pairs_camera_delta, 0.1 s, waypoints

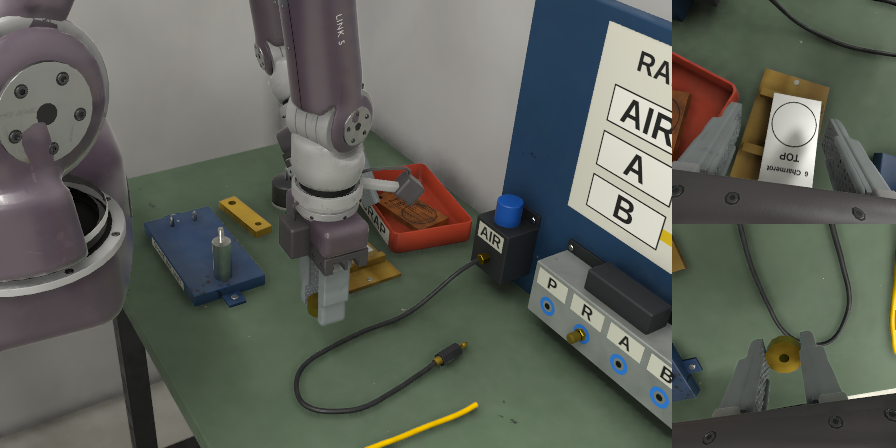R -14 83 874, -4 83 56, 46 51 -73, 30. L 11 -23 1069, 36 93 2, -79 32 -52, 74. Base. Camera 1424, 3 -83 -55

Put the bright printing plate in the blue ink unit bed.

R: position x=+0 y=+0 z=+0 grip=-30 | L: position x=-12 y=+7 z=-7 rotation rx=-0.3 ry=+0.1 rz=+0.4 | base forward=+0 left=+0 turn_left=+0.0
